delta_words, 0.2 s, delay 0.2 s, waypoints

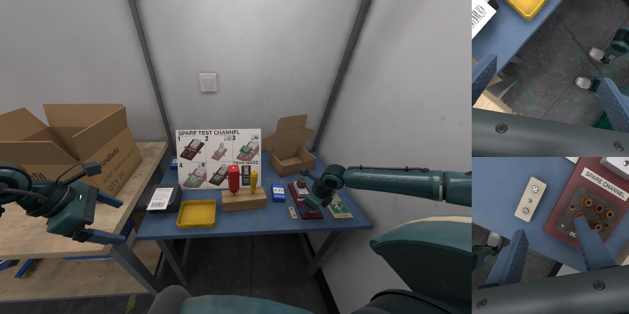R 286 538 397, -8 98 20, 73 -8 68, 52. L -306 371 232, 38 89 24, 53 -1 -85, 110. Camera 1413, 0 59 81, 100 0 0

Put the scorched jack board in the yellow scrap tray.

R right 20 up 15 away 2 tipaway 6 cw 22 tipleft 5 L right 0 tipaway 0
